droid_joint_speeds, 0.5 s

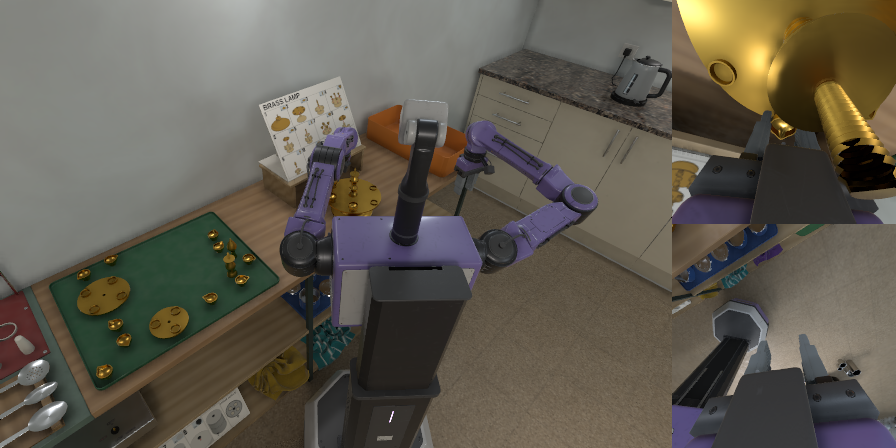R joints 118 68 79 109 -31 -125 61, 456 -308 1029, 0 0 -100, 42 -91 0, 42. L joints 116 -14 5 47 11 -76 -85, 671 129 906, 12 17 -98, -82 58 0, 36. Torso joints 697. Base. Camera -620 221 1832, 74 -6 -67, -5 -100 4

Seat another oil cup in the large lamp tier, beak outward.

[0.00, 0.00, 0.00, 0.00, 0.00, 0.00, 0.00, 0.55, 0.00, 0.00, 0.00, 0.00, -0.01, 0.00, -0.02, 1.00, 0.000, 0.000, 0.000, 0.000]
